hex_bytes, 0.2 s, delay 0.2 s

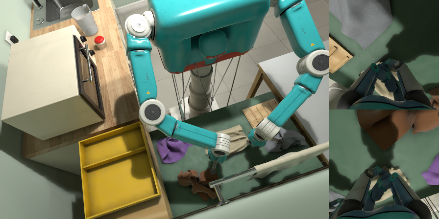R 115 963 231, 0 100 0, -41 0 91, 0, tips 0 -4 120, -17 0 78, 0 8 122, 11 0 101. L 302 985 307, -1 100 7, 43 6 -90, 0, tips 0 -1 115, -18 0 77, 0 -12 123, 11 0 98. Base. Camera 1773, -12 88 46, 99 14 0

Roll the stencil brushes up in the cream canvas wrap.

7FF8507D4800800800FFF80080080080080080080080080080080080080C7CB7C87C87F680EFFF8008037EE800800800800800800800800800800800800
